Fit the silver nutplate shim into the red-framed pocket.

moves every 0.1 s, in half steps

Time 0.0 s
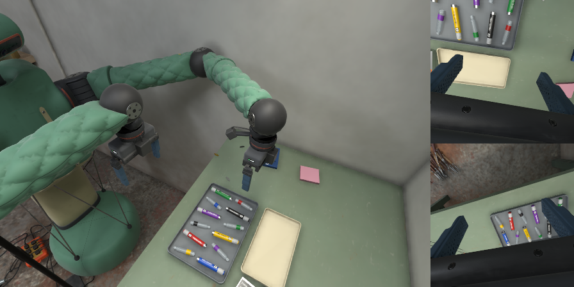C544 R447627355500600500553500585110e362590263 L529637359500600500553500585110e483599476

R496498500 L496496500
R496494500 L496494500
R498490500e506502501 L496490500e504502482
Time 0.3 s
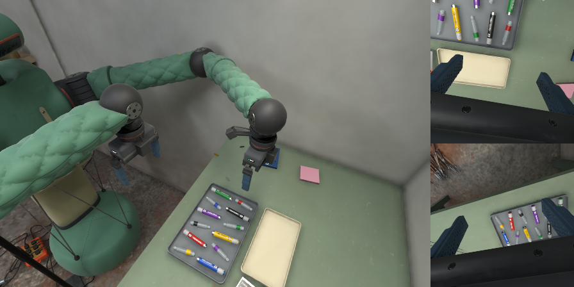C544 R447627355500600500553500585110e362590263 L529637359500600500553500585110e483599476

R498482500e506496501 L496482500e504494482
R496476500e506488501 L496474500e504484482
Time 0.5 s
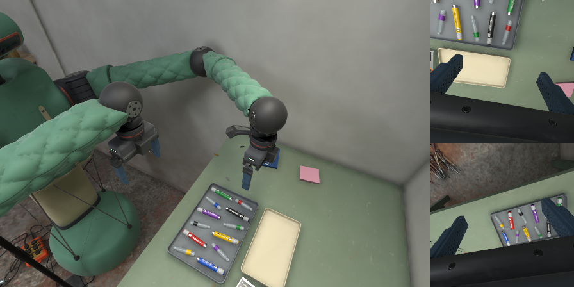C544 R447625354500600500553500585110e362588263 L529635359500600500553500585110e483598476

R496470500e506482501 L496468500e502480482
R496460500e506476501 L498462500e502474482
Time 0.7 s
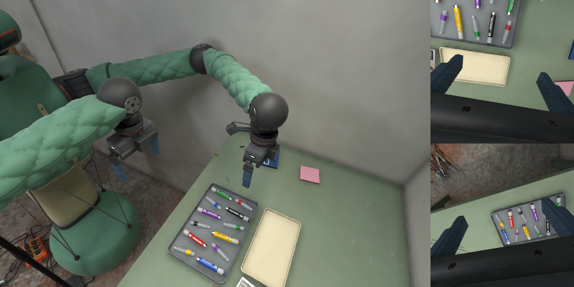C544 R447622354500600500553500585110e362585263 L529632359500600500553500585110e483595476

R496454500e508472501 L498456500e502470480
R498450500e508466503 L496448500e502464480
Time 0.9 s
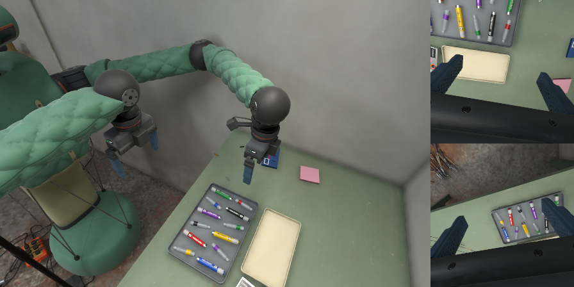C544 R447618354500600500553500585110e362581263 L529628359500600500553500585110e483591476

R498450500e508468503 L496448500e502466480
R496456500e508472501 L496454500e504470480
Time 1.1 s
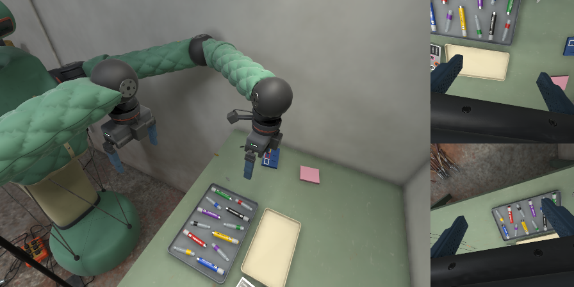C544 R447612355500600500553500585110e362576263 L529622359500600500553500585110e483586476

R496458500e506470501 L498458500e504468480
R498458500e506470501 L498458498e504468482
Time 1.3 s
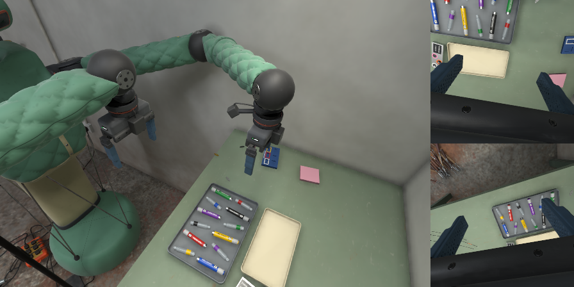C544 R447608355500600500553500585110e362572263 L529618359500600500553500585110e483581476

R496456500e508470501 L496456500e504468482
R496452500e506466501 L496452500e502464482
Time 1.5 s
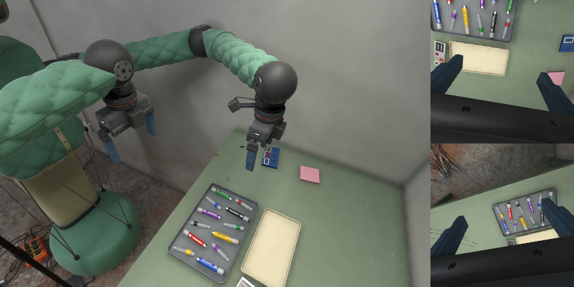C544 R447604355500600500553500585110e362567263 L529614359500600500553500585110e483577476

R496454500e506468501 L496454500e502466480
R496460500e508472501 L496458500e504470480
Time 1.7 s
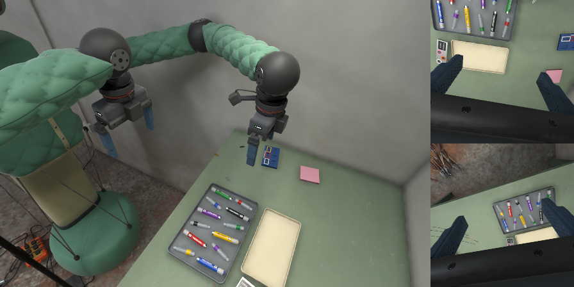C544 R447599355500600500553500585110e362563263 L529609359500600500553500585110e483572476

R498458500e508468501 L496456500e504466480
R498454500e508466501 L496452500e502464480
